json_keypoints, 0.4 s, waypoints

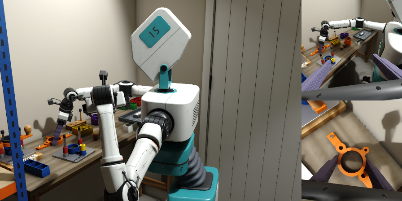R 674 -36 857, 33 16 -93, 46 -89 1, 83. L 236 232 1148, 32 -83 -46, -89 -43 16, 128. Base. Camera -239 1263 1515, 27 -92 -28, -96 -29 0
{"right": {"points": [634.4, -55.0, 968.9, 650.3, 10.3, 856.9, 697.2, -81.5, 857.5]}, "left": {"points": [198.7, 331.1, 1203.1, 170.7, 199.8, 1160.0, 302.2, 263.3, 1135.6]}, "base": [0.0, 0.0, 0.000]}

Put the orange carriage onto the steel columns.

{"right": {"points": [634.6, -55.4, 1022.0, 652.6, 5.6, 910.1, 695.0, -77.2, 910.5]}, "left": {"points": [198.8, 330.9, 1203.1, 170.9, 199.6, 1160.1, 302.4, 263.1, 1135.7]}}
